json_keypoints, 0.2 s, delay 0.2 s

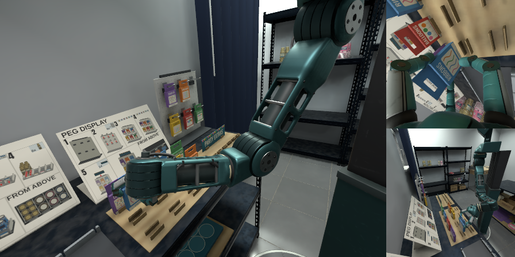R 228 499 113, 54 31 -78, -77 55 -31, 64, tips 0 -45 152, 25 14 149, -41 23 152. Base. Camera -236 462 462, 88 -31 -37, -37 -92 -11
{"arm": {"points": [163.4, 461.5, 206.8, 260.2, 476.0, 125.7, 195.3, 522.4, 99.8], "thumb": [0.0, -45.4, 152.2], "index": [24.5, 14.2, 149.1], "middle": [-40.6, 23.5, 152.2]}, "base": [0.0, 0.0, 0.000]}

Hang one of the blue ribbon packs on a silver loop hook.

{"arm": {"points": [228.6, 390.7, 244.0, 320.1, 408.8, 160.9, 266.5, 447.3, 139.3], "thumb": [0.0, -32.3, 150.1], "index": [24.1, 14.1, 149.0], "middle": [-24.7, 14.5, 149.1]}}
